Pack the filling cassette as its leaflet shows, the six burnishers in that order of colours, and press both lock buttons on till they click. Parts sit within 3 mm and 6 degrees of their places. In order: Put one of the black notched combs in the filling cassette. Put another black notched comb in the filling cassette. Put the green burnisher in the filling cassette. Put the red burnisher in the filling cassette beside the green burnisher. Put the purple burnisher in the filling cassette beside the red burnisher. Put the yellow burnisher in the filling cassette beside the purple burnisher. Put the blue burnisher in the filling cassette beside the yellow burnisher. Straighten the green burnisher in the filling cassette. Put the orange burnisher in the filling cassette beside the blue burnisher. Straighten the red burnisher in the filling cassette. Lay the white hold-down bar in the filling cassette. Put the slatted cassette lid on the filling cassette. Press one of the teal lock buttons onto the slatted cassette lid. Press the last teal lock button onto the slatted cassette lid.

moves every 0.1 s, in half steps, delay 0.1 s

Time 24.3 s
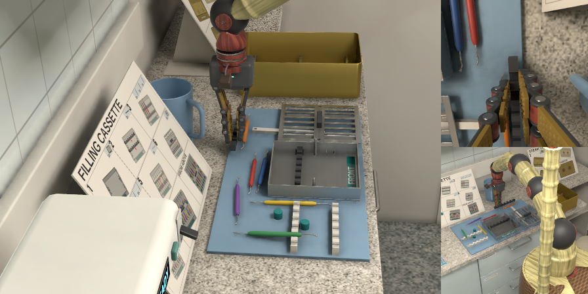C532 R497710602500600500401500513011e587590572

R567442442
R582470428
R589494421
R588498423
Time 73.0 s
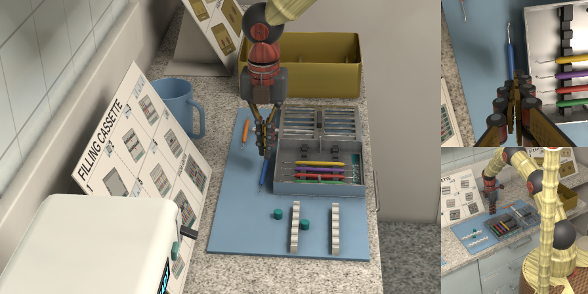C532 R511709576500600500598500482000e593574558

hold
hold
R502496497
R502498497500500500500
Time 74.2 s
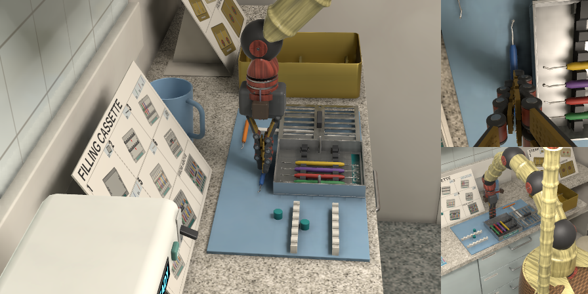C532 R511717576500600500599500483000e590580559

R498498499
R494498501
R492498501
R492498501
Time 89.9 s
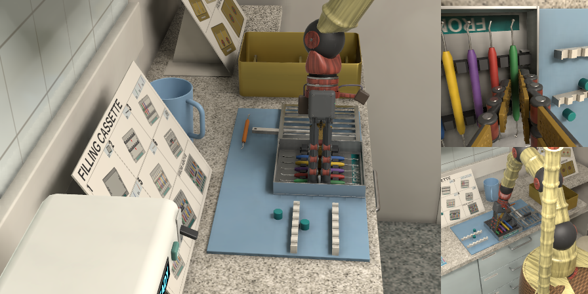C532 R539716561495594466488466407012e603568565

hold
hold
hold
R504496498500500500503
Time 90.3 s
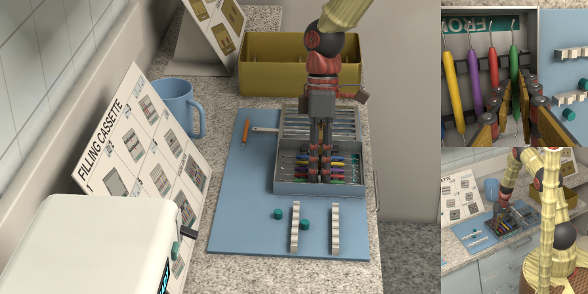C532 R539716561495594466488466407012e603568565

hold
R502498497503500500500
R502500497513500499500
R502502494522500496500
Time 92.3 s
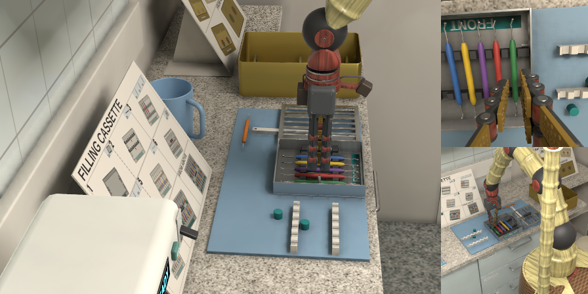C532 R538704560499600500484500401015e606556549

R450478580498556499500
R444492585500564500500
R445498586500566500500
R448498586502568501500
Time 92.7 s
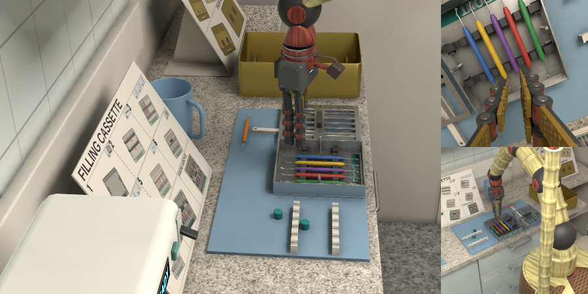C532 R527700576500600500446500416015e604559557

R449496584502568501500
R447496583502568501500
R447496583502568501500
R447498583502568501500
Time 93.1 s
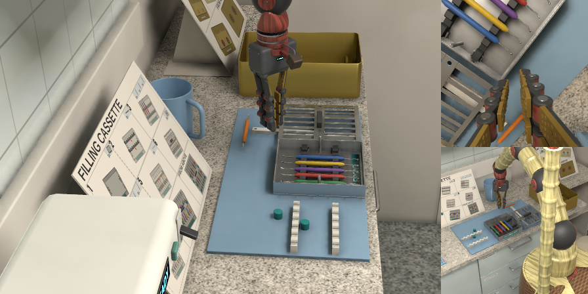C532 R516700595500600499412500452015e598568567

R447500583502568501500
R451508578502566501500
R461528561502556501500
R476546540502542504500
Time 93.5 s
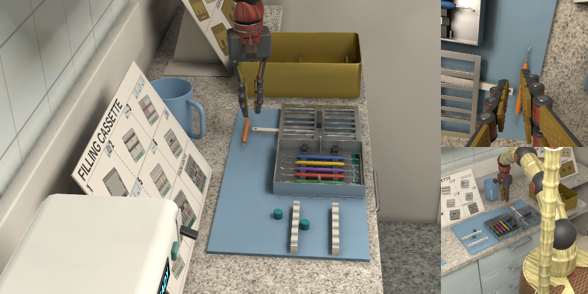C532 R505701612501600499400501498015e592582576

R490546517502522504500
R498528503
R504510495502500501500
R505500496
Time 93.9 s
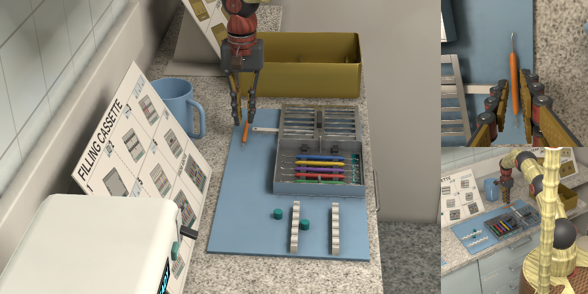C532 R502710616500600499401500513015e589592579

hold
hold
R501510498
R501524498
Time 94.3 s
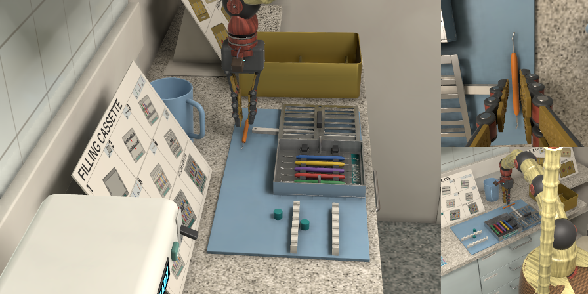C532 R502710616500600500401500513015e589593579

R502532497
R501530498
R504522498
R506516499
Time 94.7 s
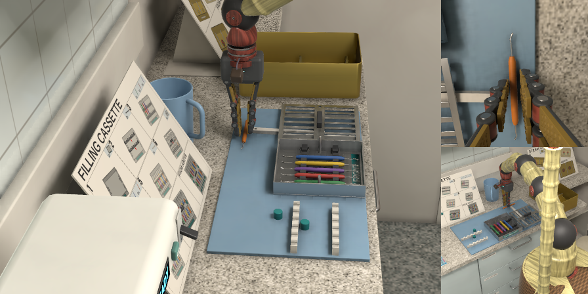C532 R502717616500600500401500513015e588597580

hold
R504498498
R502496497500500500493
hold
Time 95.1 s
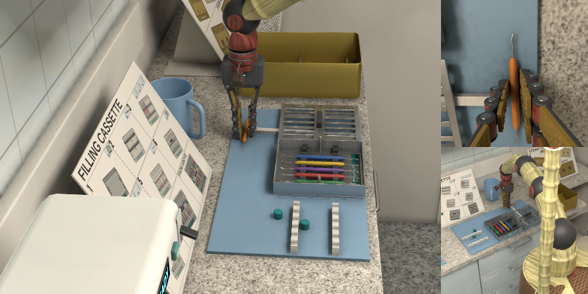C532 R502719616500600500401500513015e588599580

hold
hold
hold
hold
R504496498500500500497
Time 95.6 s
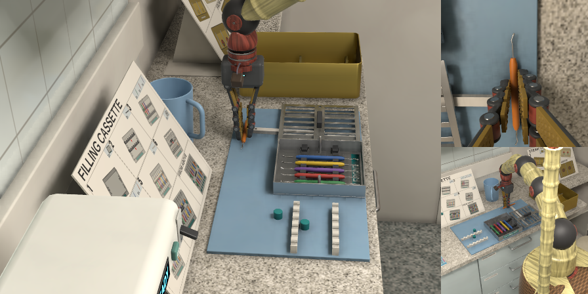C532 R502719616500600500401500513009e588599580

R503496492
R502496484
R501496478
R501494481500500500504
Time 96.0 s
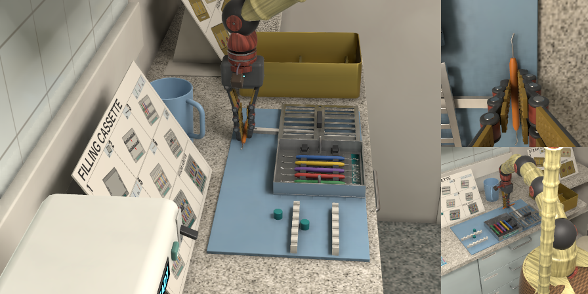C532 R502719615500600500401500513009e587599579

R503494490
R504496495
hold
hold
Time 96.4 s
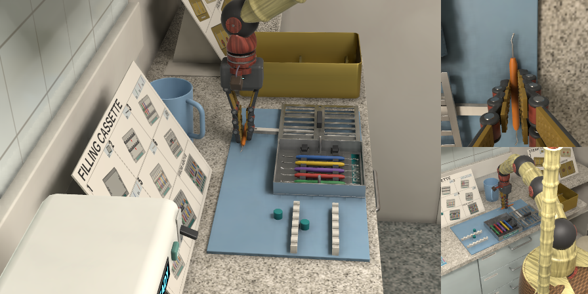C532 R501719612500600500401500513009e587598578

hold
R503496500
R504496505
R505496514
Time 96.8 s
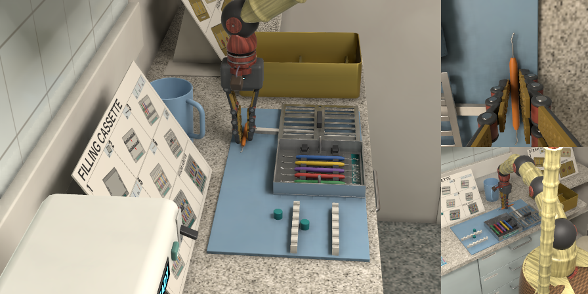C532 R501719613500600500401500513013e587598578

R505496516
R504496515
R504496508
hold
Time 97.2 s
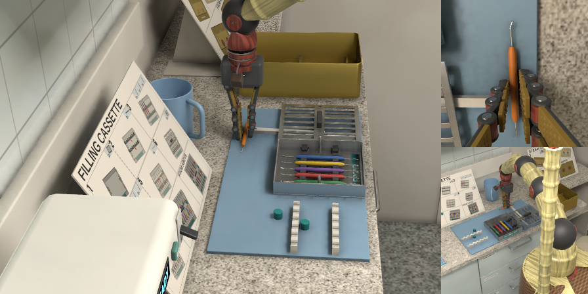C532 R502719616500600500401500513013e588599580

hold
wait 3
R505496496
hold
hold
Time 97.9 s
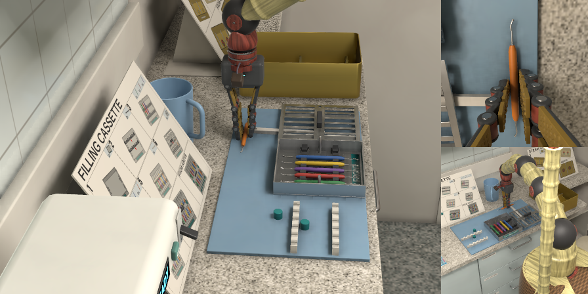C532 R502719616500600500401500513013e588599580

hold
R502496497500500500487
hold
hold
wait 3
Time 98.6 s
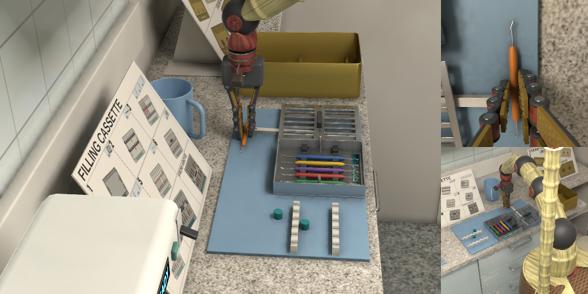C532 R502719616500600500401500513009e588599580

hold
hold
R503484500
R503464500
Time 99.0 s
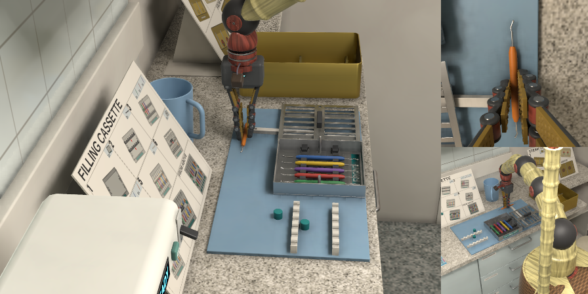C532 R502719616500600500401500513009e588599580

R509442494502510501500
R523430485500530500500
R540434472500550500500
R556454464500564500500
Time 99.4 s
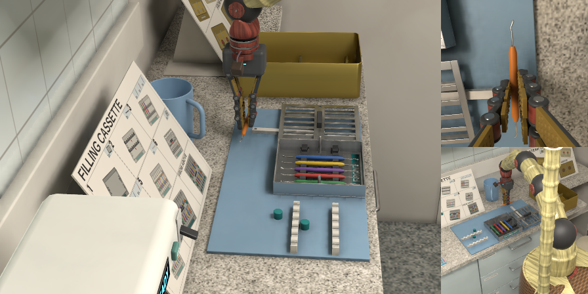C532 R505708614499600500404499527009e592585578

R569478456500572500500
R570490454498574499500
R570494454498572499500
R570498454500572497500
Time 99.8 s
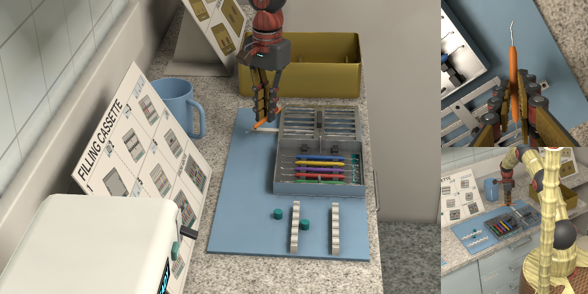C532 R518704605499600500430499571009e599571573

R573496454500574497500
R572496451498574499500
R571496453500572500500
R570500454500570500500
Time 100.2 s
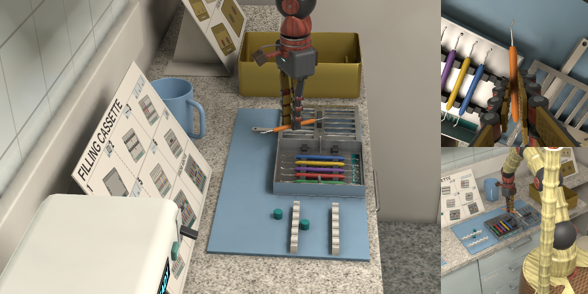C532 R531704597499600500469500595009e604564569

R559504463498558499500
R538510475498538499500
R518510488500520497500
hold
